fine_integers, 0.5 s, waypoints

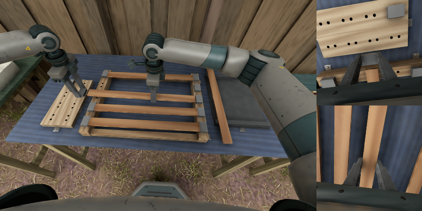R 561 49 53, 0 3 -100, 100 -1 0, 37. L 561 407 71, 0 0 -100, 100 0 0, 44. Base. Head 3 54. Camera 129 7 576, 59 3 -81, 5 -100 0
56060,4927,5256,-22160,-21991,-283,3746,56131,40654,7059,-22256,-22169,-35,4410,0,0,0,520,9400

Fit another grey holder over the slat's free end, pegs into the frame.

55933,3518,5256,-22140,-21953,-372,2735,56215,39057,7259,-22088,-22320,-5,3412,0,-30,-3,433,9411
